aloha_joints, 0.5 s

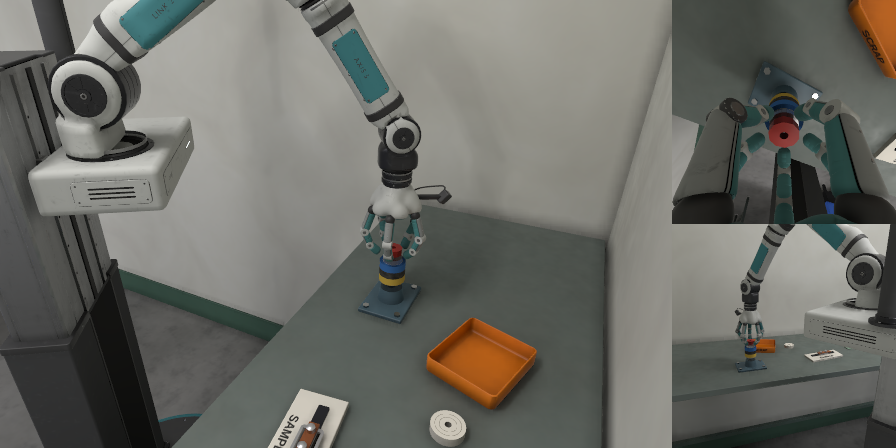R joints 0 44 104 1 32 150, 585 -1 989, 0 1 -100, -87 -49 -1, 51, tips 0 -33 147, 32 -10 147, 19 27 146, -20 27 146, -32 -11 147. Torso joints 871. Base. Camera 373 -847 1501, 9 88 -47, 99 -11 -1
[0.006, 0.772, 1.809, 0.012, 0.555, 2.611, 0.32, 0.000, -0.033, 0.147, 0.032, -0.010, 0.147, 0.019, 0.027, 0.146, -0.020, 0.027, 0.146, -0.032, -0.011, 0.147, 0.871, 0.000, 0.000, 0.000]

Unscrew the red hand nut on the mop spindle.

[0.006, 0.772, 1.809, 0.006, 0.556, 2.891, 0.11, 0.000, -0.025, 0.147, 0.022, -0.007, 0.146, 0.013, 0.018, 0.146, -0.012, 0.017, 0.147, -0.022, -0.007, 0.147, 0.871, 0.000, 0.000, 0.000]
